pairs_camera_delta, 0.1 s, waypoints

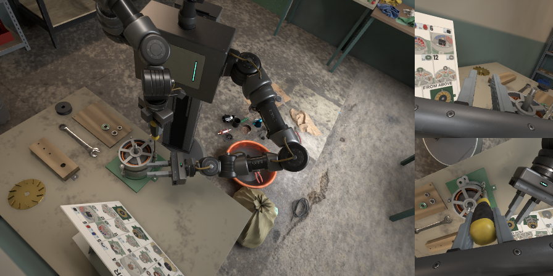R -176 -33 808, -19 56 81, 72 64 -28, 29. L -199 111 835, -97 3 -25, -16 -83 53, 24. Base. Camera 973, 18 -55 -81

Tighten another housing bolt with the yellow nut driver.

R: position x=+0 y=+0 z=+0 rotation rx=+3.6 ry=-10.4 rz=-14.9 grip=-29 | L: position x=+0 y=+0 z=+0 rotation rx=+0.2 ry=+0.1 rz=+0.0
